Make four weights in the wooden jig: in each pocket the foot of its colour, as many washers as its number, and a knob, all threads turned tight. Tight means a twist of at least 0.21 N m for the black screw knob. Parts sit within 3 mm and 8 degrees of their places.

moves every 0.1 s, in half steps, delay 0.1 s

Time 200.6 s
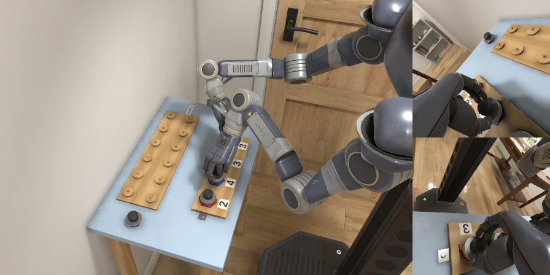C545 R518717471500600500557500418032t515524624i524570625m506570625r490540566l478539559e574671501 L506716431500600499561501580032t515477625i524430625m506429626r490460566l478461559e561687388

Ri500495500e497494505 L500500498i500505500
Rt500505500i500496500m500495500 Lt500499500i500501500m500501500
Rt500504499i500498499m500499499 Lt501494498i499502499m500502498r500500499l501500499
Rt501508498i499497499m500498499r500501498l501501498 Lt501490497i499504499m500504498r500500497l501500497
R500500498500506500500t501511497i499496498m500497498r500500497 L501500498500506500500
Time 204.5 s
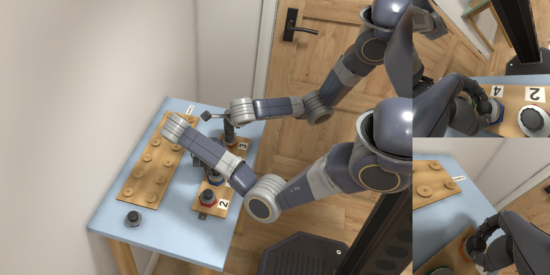C545 R518718471500600500495500600023t516528625i524565626m507566625r490542556l478542551e588690474 L505717431500600500406500465023t515472624i524435626m507434625r490457556l478458551e536679378

R502496500500480500500t500502500i500499500m500499500 L502496500498478500500t500498500i500501500m500501500
R502496500500444500500t500499500i500501500m500501500 L501496498500446500500t500501500i500499500m500499500
R502498500500412500500t500498500i500502500m500502500 L501496498500414502500t500502500i500498500m500498500
R504498499500402500500t500497500i500504500m500504500 L503498497500400502500t501503500i500496500m500497500
R504498499500402500500t499497500i500504500m500504500 L503498497500402500500
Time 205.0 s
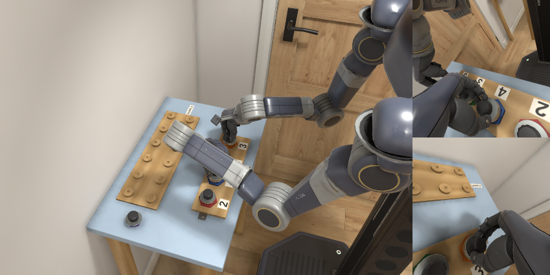C545 R518718471501600499457501590026t516526625i524566626m507568625r490542556l478542551e599693472 L505716431500600499427500431026t514474624i524433626m507432626r490457556l478458551e544684374

R501498498500404502500m500502500 L502500500500406500500t500501500
R500500500500406502500t500498500m500499500r500500501l500500501 L500500500500408500500i500499500m500499500r500501502l500500502
R500500502500406502500m500499500r500500503l501498503 L500500500500406500500r500502506l501502505
R502500501500406502500r500499504l500499503 L502500500500406500500t500501500r500501504l501503505
R502500501500404502500t499500500r500498507l501498505 L504500499500406500500r500503505l501502505
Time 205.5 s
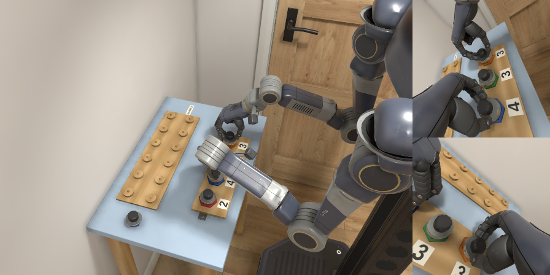C545 R518717471501600500402501521032t516523625i524570626m507570625r490542557l478541552e615695458 L505716430500600499510499401031t514476624i524430626m507430626r490458558l478458553e564693366

R502500501500404500500r500499504 L504500501500404500500t501501500r500502504l500500503
R502498500500404500500r500500504l500500503 L502500501500404502500l500500503
R500500500498402500500r500500502l500500502 L502500501500404502500r500500502
R500500500498402500500l500500502 L502500500500402500500r500499502
R502498500500400500500r500500502l501499502 L500500500500398500500
